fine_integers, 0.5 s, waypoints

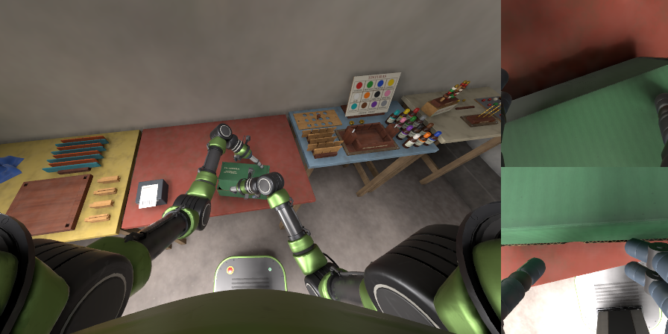R 436 18 107, 22 11 -97, -9 -99 -14, 71, tips 0 -45 145, 12 43 146, -12 44 146. L 614 -3 98, 13 -24 -96, -49 -86 15, 126, tips 0 75 146, 12 -74 147, -12 -75 147. Base. Camera 98 -2 881, 53 -1 -85, -2 -100 0
43633,1773,10709,-29934,1537,-3318,7120,0,-4452,14496,1152,4349,14587,-1151,4408,14622,61365,-293,9761,28324,-7166,2723,12610,0,7454,14580,1151,-7404,14668,-1152,-7460,14684,0,0,0

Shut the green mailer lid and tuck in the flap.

45479,1646,12041,-29911,1468,-3314,7156,0,-4404,14511,1151,4403,14650,-1151,4399,14630,61151,113,8320,28844,-7620,2812,11312,0,5032,15271,1152,-7314,14676,-1152,-7419,14678,-19,-10,0
